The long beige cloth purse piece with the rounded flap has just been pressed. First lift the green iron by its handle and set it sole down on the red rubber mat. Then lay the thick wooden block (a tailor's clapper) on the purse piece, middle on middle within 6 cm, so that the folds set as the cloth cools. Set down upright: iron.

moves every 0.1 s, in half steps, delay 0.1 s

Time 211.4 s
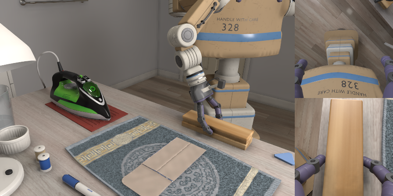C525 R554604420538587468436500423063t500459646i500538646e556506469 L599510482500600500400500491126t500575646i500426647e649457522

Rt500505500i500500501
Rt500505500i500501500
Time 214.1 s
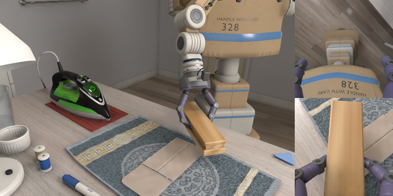C525 R535591401505587450400500491046t500469645i500532646e558497473 L599510481500600500400500491126t500575646i500426647e649457522

R461492461500552500500
R459490461500554500500
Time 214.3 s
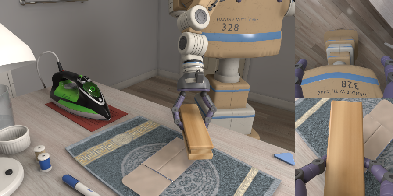C525 R530591397496587451400501510046t500469645i500532646e558498472 L599510481500600500400500491126t500575646i500426647e649457522

R459490459498554502500e490534487
R463492460498552502500e486546484
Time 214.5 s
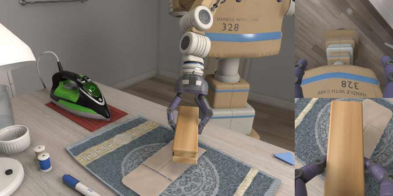C525 R525591392485587453405500530046t500469645i500532646e556501471 L598510481500600500400500491126t500575646i500426647e649457522

R470494468498552500500e482548484
R476498473498548500500e474552483 Le499502494
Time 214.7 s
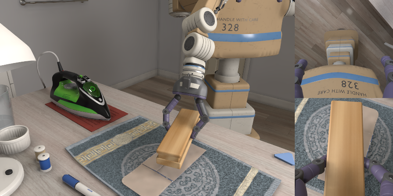C525 R521591388476587456412500548046t500469645i500532646e555506469 L599510481500600500400500491126t500575646i500426647e649457522

R479510476498536500500e462560483
R479526480500520500500e449564482 Le499504492
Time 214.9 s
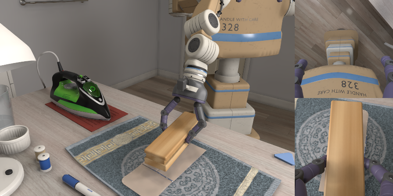C525 R519592385470587460420500560046t500469645i500532646e551512467 L599510481500600500400500491126t500575646i500426647e648456522

R484536488498508500500
R494540497
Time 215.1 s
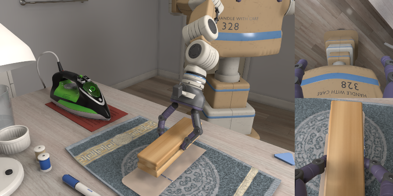C525 R516597384469587462423500563046t500469645i500532646e547518466 L598510481500600500400500491126t500575646i500426647e649457522

R502526500
R502518504t500524493i500465488
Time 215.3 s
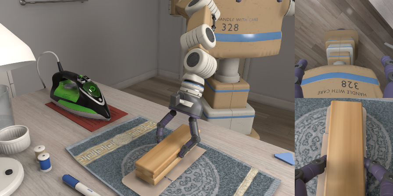C525 R516601383468587461423500563046t500469645i500532646e546521466 L599510481500600500400500491126t500575646i500426647e649457522

R502508504t500508498i500487498
Rt500499500i500501500
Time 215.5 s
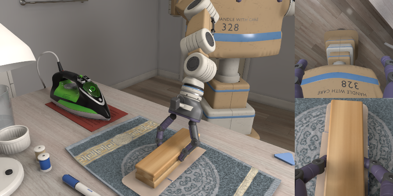C525 R516602383468586461423500563047t500469645i500533646e545522466 L599510482500600500400500491126t500575646i500426647e649457522

Rt500497500i500503500
Rt500496500i500504500
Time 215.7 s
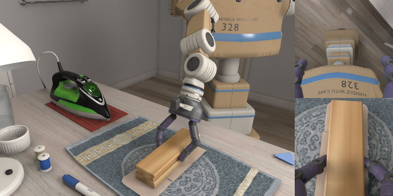C525 R516602383468586461422500563052t500467645i500535646e545522466 L599510482500600500400500491126t500575646i500426647e649457522

Rt500487500i500511500
Rt500486501i500512501
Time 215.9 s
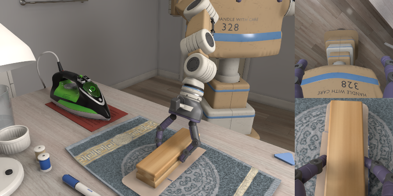C525 R516602383468586461422500563060t500462645i500539646e545522466 L599510481500600500400500491126t500575646i500426647e649457522

Rt500492501i500508501
Rt500499500i500502500
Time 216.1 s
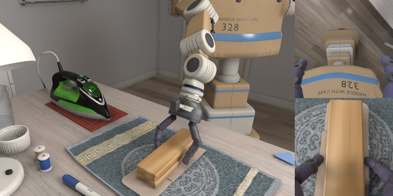C525 R516602383469587461422500563076t500454646i500546647e545522466 L599510481500600500400500491126t500575646i500426647e649457522

Ri500498500
Rt500501500
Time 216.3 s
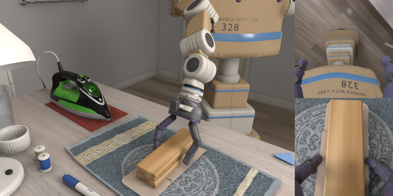C525 R516602383469586461422500563074t500455646i500545646e545522466 L599510481500600500400500491126t500575646i500426647e649457522

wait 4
R503494508
hold
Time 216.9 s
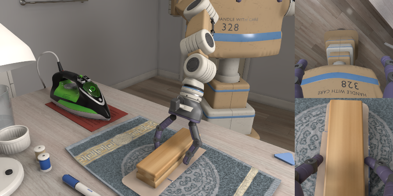C525 R516602383469586461422500563073t500455646i500545647e545522466 L599510481500600500400500491126t500575646i500426647e649457522

hold
hold
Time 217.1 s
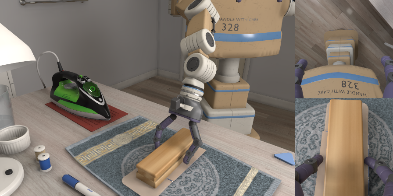C525 R517602383469586461422500563073t500455646i500545647e546522466 L599510481500600500400500491126t500575646i500426647e649457522

R505472509t500494500i500506500
R508452515t500491500i500508500
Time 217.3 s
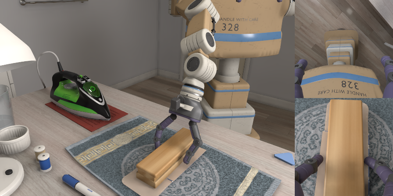C525 R517602384469587461422500563074t500455646i500545647e547520466 L599510481500600500400500491126t500575646i500426647e649457522

R508458513t500493500
R505482507
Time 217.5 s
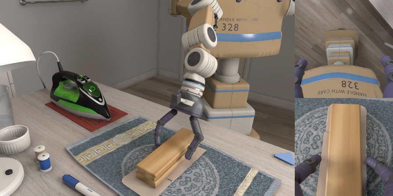C525 R517596385469586460422501563086t500448646i500550647e550516467 L599510481500600500400500491126t500575646i500426647e649457522

R503484506t500495500i500505500
R508450515502494500500t500483500i500517500e515454504
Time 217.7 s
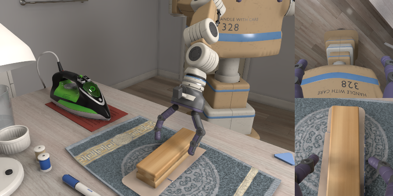C525 R518595385469586461422501563089t500447646i500552647e550515467 L599510482500600500400500491126t500575646i500426647e649457522

R517412524500488500500t500482501i500521500e528424517
R524398529500486500500e533420524
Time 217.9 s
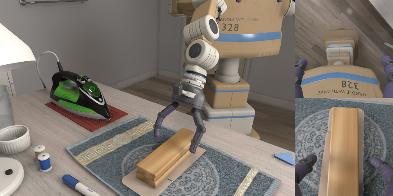C525 R519589386470587460420501561111t500436647i500563647e555506469 L598510481500600500400500491126t500575646i500426647e649457522

R520408528500486502500t500494499
R515432520502488502500t500497499
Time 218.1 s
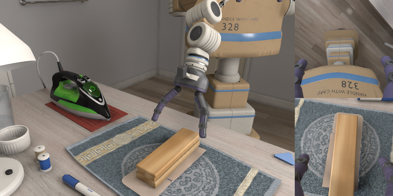C525 R521578389472586458417501556126t500428647i500574647e558499472 L599510482500600500400500491126t500575646i500426647e649457522

R508454513502492500500
R505478507
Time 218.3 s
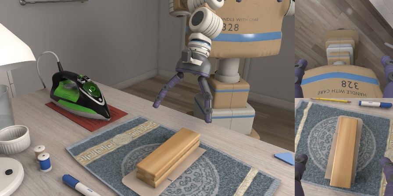C525 R522572391473586457415500553126t500426646i500574647e559496473 L599510482500600500400500491126t500575646i500426647e649457522

R502492504500498500500
hold
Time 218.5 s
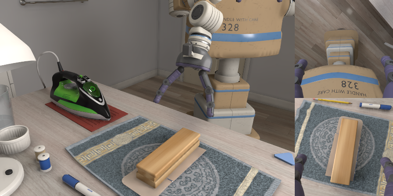C525 R523571391474587457414500552126t500425646i500574647e560495474 L598510481500600500400500491126t500575646i500426647e649457522

hold
hold
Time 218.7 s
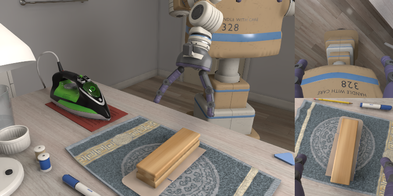C525 R523571391474587457414500551126t500425646i500574647e560495474 L599510481500600500400500491126t500575646i500426647e649457522

hold
hold
R500496502
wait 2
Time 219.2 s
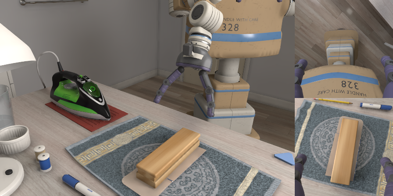C525 R523571391474587457414500551126t500425646i500574647e559495473 L599510481500600500400500491126t500575646i500426647e649457522

hold
hold
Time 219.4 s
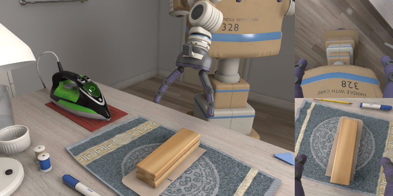C525 R522571391474587457414500551126t500425646i500574647e559495473 L599510481500600500400500491126t500575646i500426647e649457522

hold
hold
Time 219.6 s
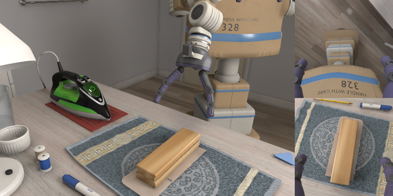C525 R522571391474587457414500551126t500425646i500574647e559495473 L599510481500600500400500491126t500575646i500426647e649457522

hold
hold
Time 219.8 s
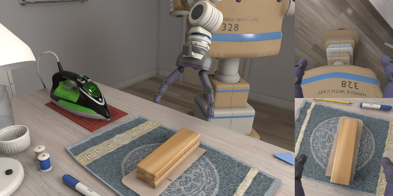C525 R522571391474587457414500551126t500425646i500574647e559495473 L599510481500600500400500491126t500575646i500426647e649457522

hold
hold
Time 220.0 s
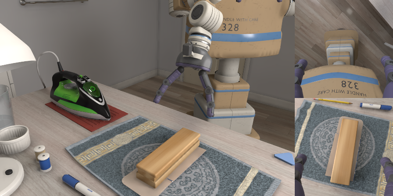C525 R522571391474587457414500551126t500425646i500574647e559495473 L599510481500600500400500491126t500575646i500426647e649457522

done
